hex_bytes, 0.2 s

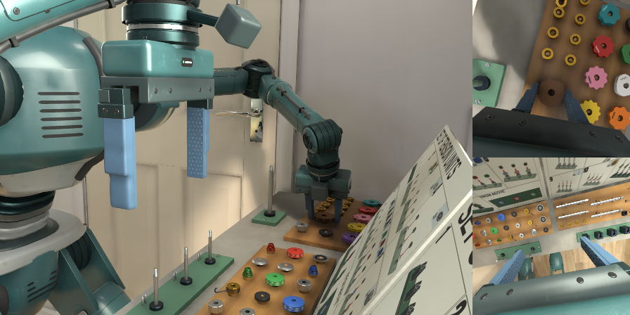R -65 91 370, 0 100 0, -41 0 -91, 110. L 207 298 878, 15 92 37, 91 1 -41, 50. Base. Camera 326, 0 19 98, 100 -2 0

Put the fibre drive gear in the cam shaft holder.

80080080080080080000089F7AC682800800800A92800800800
